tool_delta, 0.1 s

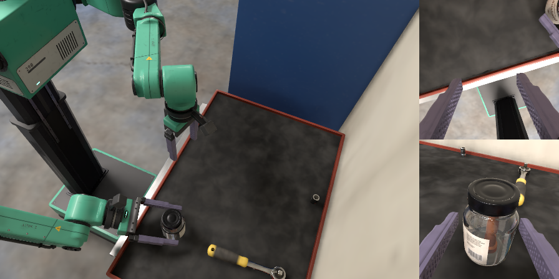R -64 782 261, 95 31 -4, -5 0 -100, 78. L -46 670 433, 0 100 0, -61 0 -80, 70. Camera 818, 3 83 56, 100 -3 0

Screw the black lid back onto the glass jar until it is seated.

R500500500500500500502 L500500500
